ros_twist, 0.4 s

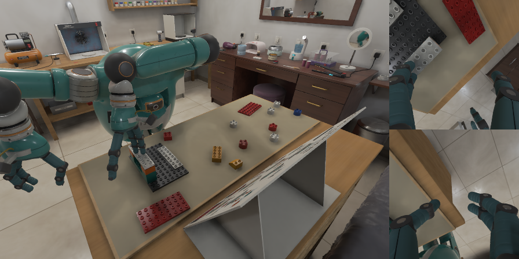R 381 -424 954, -2 -4 -100, -48 -88 5, 48, tips 0 -33 146, 12 32 147, -12 32 147. L 457 -234 972, 20 -22 -96, 65 -70 29, 126, tips 0 75 145, 12 -75 147, -12 -74 147. Base. Camera 886 -332 1334, -66 50 -56, 62 79 -2

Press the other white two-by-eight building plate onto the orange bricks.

right_twist: {linear: {x: 0.000, y: 0.000, z: 0.000}, angular: {x: 0.00, y: 0.00, z: 0.00}}
right_gripper: {position: 0.048}
right_thumb: {thumb_x: 0.000, thumb_y: 0.000, thumb_z: 0.000}
right_index: {index_x: 0.000, index_y: 0.000, index_z: 0.000}
right_middle: {middle_x: 0.000, middle_y: 0.000, middle_z: 0.000}
left_twist: {linear: {x: 0.009, y: -0.006, z: -0.041}, angular: {x: 0.00, y: 0.00, z: 0.00}}
left_gripper: {position: 0.126}
left_thumb: {thumb_x: 0.000, thumb_y: 0.000, thumb_z: 0.000}
left_index: {index_x: 0.000, index_y: 0.000, index_z: 0.000}
left_middle: {middle_x: 0.000, middle_y: 0.000, middle_z: 0.000}
cmd_vel: {linear: {x: 0.000, y: 0.000}, angular: {z: 0.000}}
